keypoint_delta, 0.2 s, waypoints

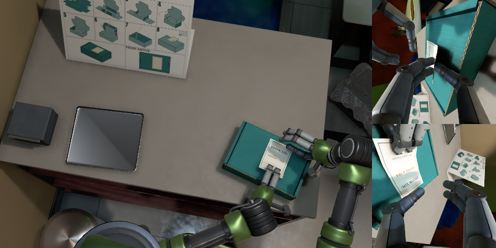R 305 1216 320, -72 55 43, -42 -83 35, 36, tips 0 -28 145, 12 26 146, -12 26 146. L 260 1262 240, 39 47 79, -21 88 -42, 0, tips 0 8 145, 12 -6 147, -12 -6 147. Base. Camera 1365, 0 96 29, 100 0 0

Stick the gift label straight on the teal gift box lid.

R491517504502504499498497503t500500500i500500500m500501500 L503494505494514490495516492t500494498i500505498m500505498 B500500500
